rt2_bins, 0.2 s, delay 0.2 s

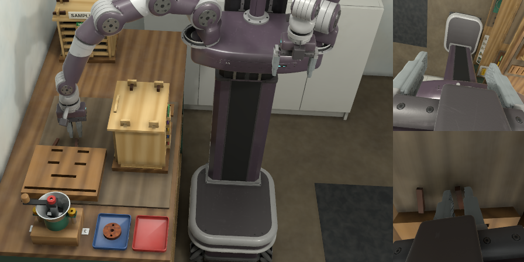R 230 -613 51, 3 2 -100, -14 99 2, 20. L 273 86 413, 0 0 -100, 0 -100 0, 94. Base. Camera 1536 -192 1457, -69 0 -72, -3 100 3

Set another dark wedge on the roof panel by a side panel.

0 128 128 127 128 128 128 201 128 128 128 128 128 128 0 128 128 128
